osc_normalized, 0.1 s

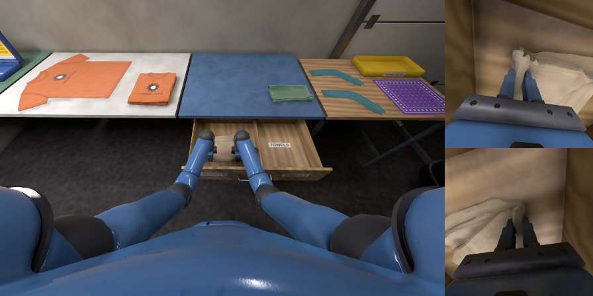R 551 -98 661, 0 0 -100, -100 6 0, 19. L 552 78 662, 0 0 -100, 100 5 0, 21. Base. Head 0 57. Camera 99 0 1485, 54 0 -84, 0 -100 0

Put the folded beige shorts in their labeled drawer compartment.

[0.000, 0.000, 0.000, 0.000, 0.000, 0.000, 0.27, -0.002, 0.000, 0.003, 0.000, 0.000, 0.000, 0.28, 0.000, 0.000, 0.000, 0.000, 0.000]
